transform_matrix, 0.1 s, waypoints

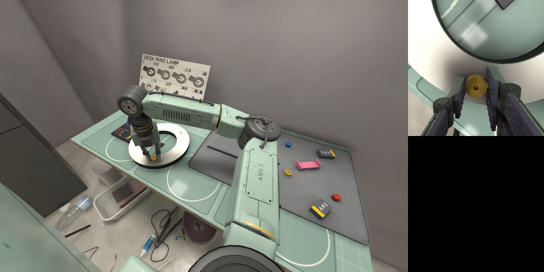R 479 399 48, 0 0 -100, 73 -69 0, 24. Base. Head 28 43. Camera 229 39 521, 64 35 -68, 47 -88 0
matrix: 0.688 0.726 -0.003 0.479 0.726 -0.688 0.000 0.399 -0.002 -0.002 -1.000 0.048; gripper: 0.024
base: 0.000 0.000 0.000
head: 0.495 0.750

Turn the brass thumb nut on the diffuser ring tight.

matrix: 0.690 0.724 -0.001 0.479 0.724 -0.690 0.002 0.399 0.001 -0.002 -1.000 0.047; gripper: 0.011
